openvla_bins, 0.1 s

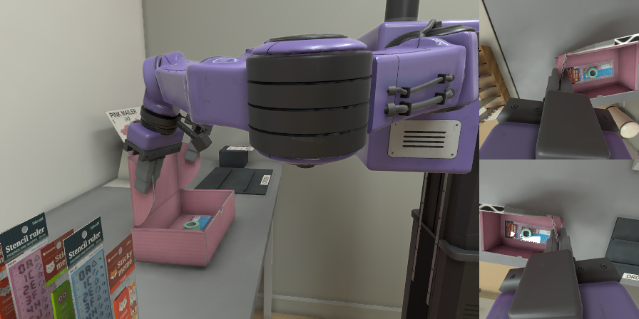R -130 -10 864, -36 92 16, -13 -22 97, 7. L -180 47 620, -31 86 41, 52 -20 83, 6. Base. Camera 358, -1 -97 -23

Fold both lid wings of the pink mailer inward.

127 128 129 127 118 126 80 127 128 127 129 137 131 83 128 128 128
